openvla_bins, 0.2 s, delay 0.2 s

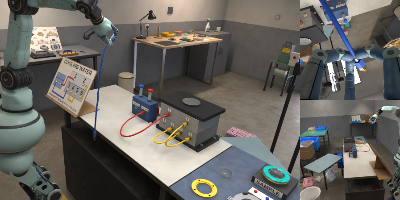R -195 -292 1266, 28 48 83, -10 -85 52, 3, tips 0 -1 132, 14 10 132, -8 5 131. Base. Camera 1612, 7 -91 -40

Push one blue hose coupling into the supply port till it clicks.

128 128 128 128 128 128 24 128 128 128 128 128 128 128 128 128 123 113 128
